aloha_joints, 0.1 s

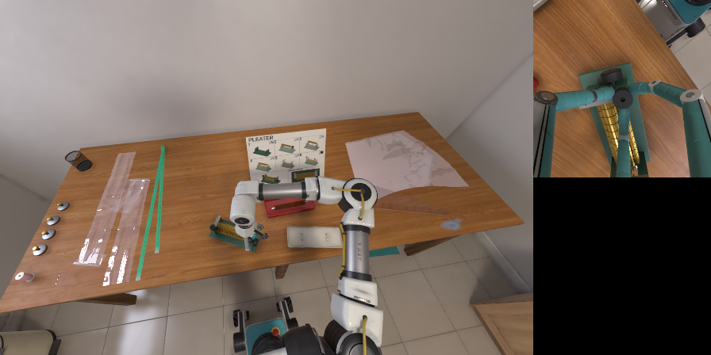R joints 113 28 -100 107 -78 83 151, 455 0 894, 0 0 -100, -28 96 0, 22, tips 0 -18 198, 19 4 199, -12 10 199. Torso joints 248. Camera 166 -19 1761, 56 -12 -82, -20 -98 0
[1.969, 0.480, -1.752, 1.862, -1.367, 1.448, 2.632, 0.13, 0.000, -0.018, 0.198, 0.019, 0.004, 0.199, -0.012, 0.010, 0.199, 0.248]

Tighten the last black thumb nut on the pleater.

[1.970, 0.485, -1.751, 1.868, -1.365, 1.449, 2.632, 0.13, 0.000, -0.019, 0.198, 0.019, 0.005, 0.199, -0.013, 0.010, 0.199, 0.248]
